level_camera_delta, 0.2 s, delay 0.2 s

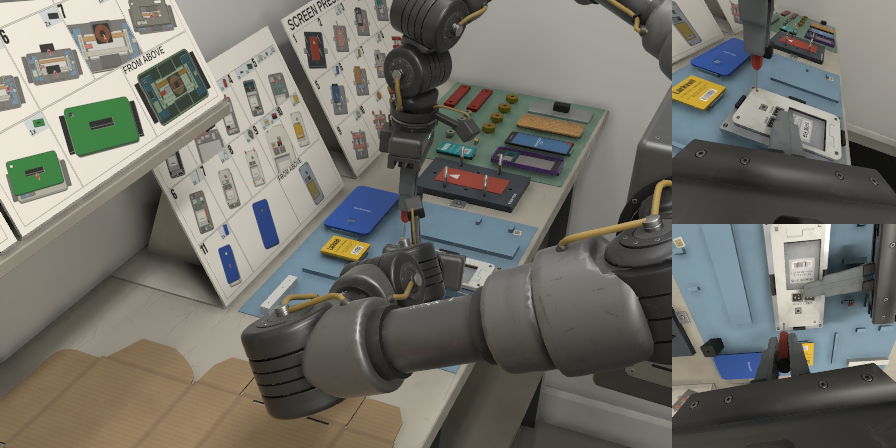R 132 724 1384, 0 100 0, -26 0 -96, 14. L 166 789 1315, 21 42 88, 97 0 -23, 0. Base. Camera 823, 2 49 87, 100 -4 0

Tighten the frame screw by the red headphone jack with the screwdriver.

R499498501500491500486 L499506500498500500501
